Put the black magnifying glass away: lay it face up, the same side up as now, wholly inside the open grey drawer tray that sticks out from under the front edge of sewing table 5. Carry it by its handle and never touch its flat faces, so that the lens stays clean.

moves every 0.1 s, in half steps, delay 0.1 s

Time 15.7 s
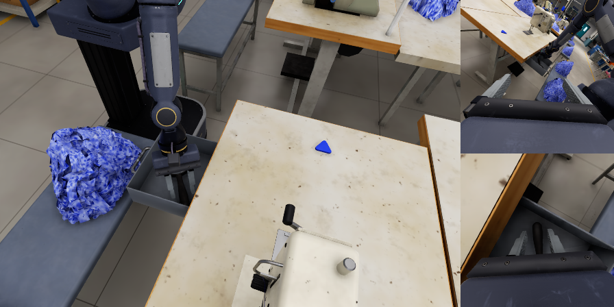C552 R476661341511591460404500474042e467536398 L504591496494532406410458491110e496498574

R494398513
R489404519500500500528
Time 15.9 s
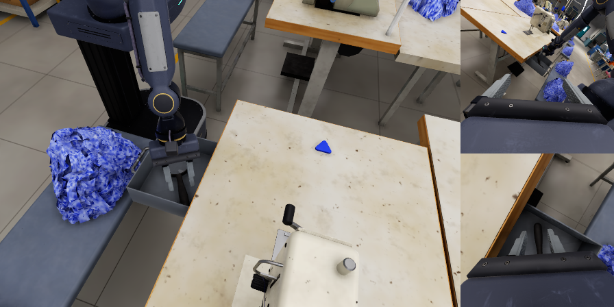C552 R476650341511591459404500474042e460526397 L504591496494532406410458491110e496498574

R487420525
R485438529
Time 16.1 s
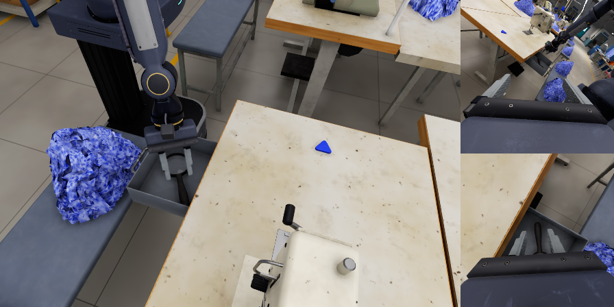C552 R474637344511591459404500473046e448513400 L504591496494532406410458491110e496498574

R488460524
R491476513
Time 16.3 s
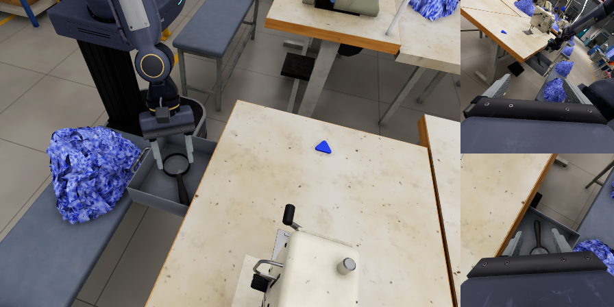C552 R473632346511591459404500473067e446510401 L504591496494532406410458491110e496498574

R495490507
hold
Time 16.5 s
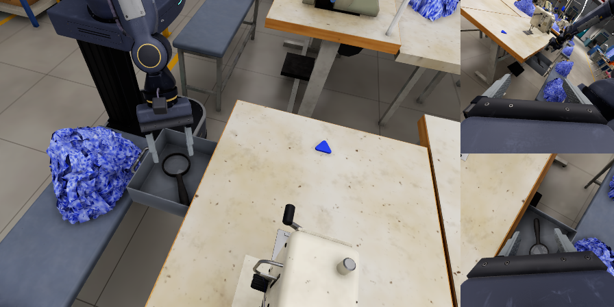C552 R472629348511591459404500473070e444507402 L504591496494532406410458491110e496498574

hold
hold
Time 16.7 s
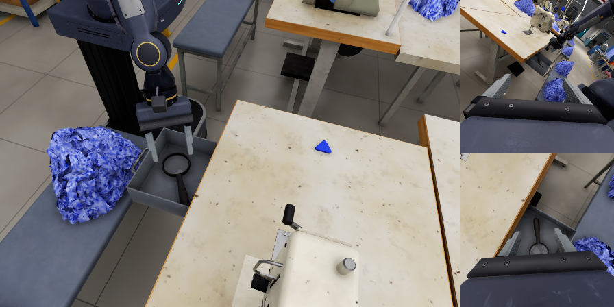C552 R472629348511591459404500473070e444507402 L504591496494532406410458491110e496498574

hold
hold
